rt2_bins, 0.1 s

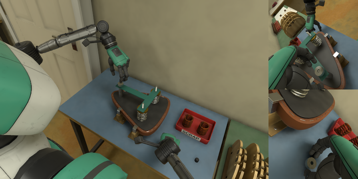R 411 -245 817, -1 -1 -100, 98 20 -1, 36, tips 16 23 124, 24 73 125, 6 73 125, -10 40 65, -21 39 59. L 533 71 1006, 0 0 -100, 26 97 0, 49, tips 16 -15 124, 24 -79 125, 6 -78 125, -10 -41 60, -22 -40 55. Base. Camera 37 -315 1514, 63 37 -69, 53 -85 2

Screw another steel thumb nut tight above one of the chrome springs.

0 128 128 128 128 128 128 149 128 128 128 128 128 128 128 128 128 128 128 128 128 128 128 129 137 131 128 128 155 122 128 128 128 128 128 128 128 128 128 128 128 128 128 128 128 128 128 128
